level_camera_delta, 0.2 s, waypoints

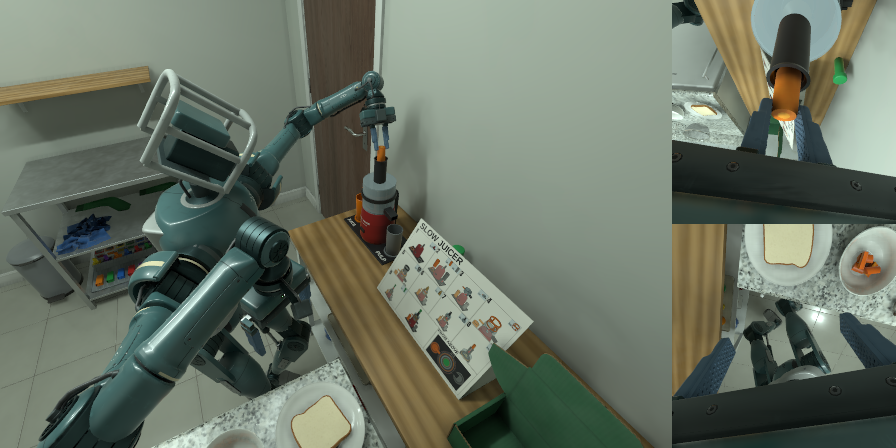R -117 534 347, 0 100 -1, -61 0 -80, 110. L 134 532 1026, 12 85 -52, 98 -1 22, 25. Base. Camera 939, -2 65 76, 100 4 0

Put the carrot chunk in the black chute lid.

R500500500 L500514500500500500494 B500500500
